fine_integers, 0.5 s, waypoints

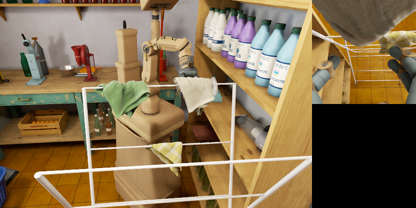R 426 -86 1096, 66 -46 -60, -57 -82 0, 61, tips 0 -38 122, 10 37 123, -10 37 123. Camera 903 -681 1453, -66 57 -48, 65 76 0
42556,-8596,109556,24703,-7756,12438,6063,0,-3788,12182,967,3710,12295,-967,3722,12301

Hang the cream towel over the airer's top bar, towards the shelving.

38430,-5661,110107,25764,-7738,11083,6035,0,-3802,12166,967,3691,12304,-967,3753,12254
